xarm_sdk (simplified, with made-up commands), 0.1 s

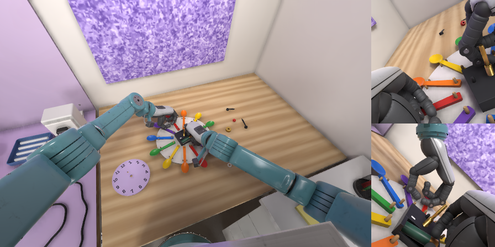R 508 -88 18, 33 12 -94, 88 33 35, 2, tips 18 34 106, 18 59 106, 6 44 66. L 590 -15 5, -12 -18 -98, -59 80 -7, 0, tips 17 -38 106, 19 -56 107, 6 -44 74. Base. Head -9 51. Camera 131 -11 580, 62 -10 -77, -15 -99 0
right.set_servo_cartesian([508.5, -88.5, 18.2, 159.3, 0.0, 110.4])
right.set_gripper_position(20)
right.move_thumb(17.7, 34.1, 106.4)
right.move_index(18.4, 58.8, 106.5)
right.move_middle(6.1, 43.9, 65.6)
left.set_servo_cartesian([590.2, -14.8, 5.3, -175.8, -11.9, -144.5])
left.set_gripper_position(0)
left.move_thumb(17.4, -37.5, 105.9)
left.move_index(18.7, -56.1, 107.1)
left.move_middle(6.4, -43.8, 74.5)
base.move(0.0, 0.0, 0.0)
head.move(-8.9, 51.0)

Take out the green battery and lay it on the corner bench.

right.set_servo_cartesian([510.2, -89.8, 19.6, 159.8, 0.0, 110.2])
right.set_gripper_position(0)
right.move_thumb(18.8, 45.4, 100.5)
right.move_index(19.7, 49.5, 102.1)
right.move_middle(6.1, 43.8, 63.2)
left.set_servo_cartesian([582.7, -11.6, -14.8, -177.8, -12.0, -144.3])
left.set_gripper_position(53)
left.move_thumb(16.8, -37.1, 106.5)
left.move_index(14.6, -72.6, 116.2)
left.move_middle(6.1, -43.8, 74.1)
